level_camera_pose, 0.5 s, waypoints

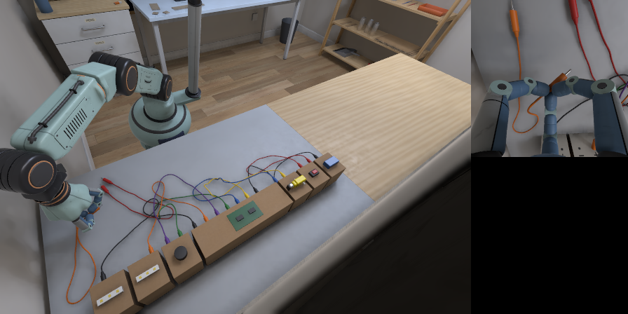R -365 575 243, -4 99 12, 100 4 3, 5, tips 0 -9 132, 11 6 129, -7 6 133. Base. Camera 636, 5 78 63, 100 -6 0
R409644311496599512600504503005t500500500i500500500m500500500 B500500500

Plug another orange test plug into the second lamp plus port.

R417644304507600494571490431000t500507495i496498498m509493492
